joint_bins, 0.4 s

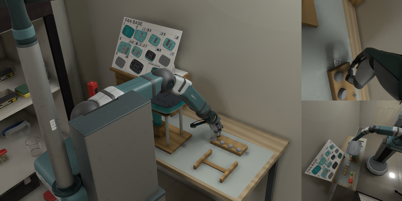R joints 89 84 59 -2 -42, 61 -699 25, -40 -16 -90, 55 -83 -10, 0, tips 18 35 106, 19 54 108, 7 44 67. Torso joints 716. Base. Camera -866 448 1194, 66 -52 -54, -65 -76 -7

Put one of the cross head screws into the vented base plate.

128 121 136 127 128 0 128 128 128 128 128 128 128 128 127 128 128 128 128
